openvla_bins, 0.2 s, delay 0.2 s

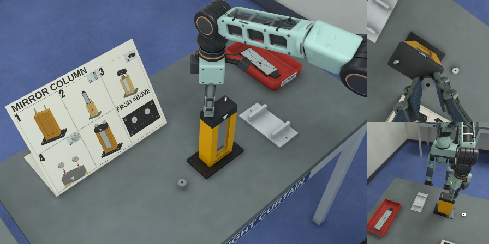R 68 -45 1209, 0 65 76, -1 76 -65, 24. Base. Camera 1128, 0 -66 -75

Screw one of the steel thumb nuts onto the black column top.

128 128 128 128 85 78 73 128 128 128
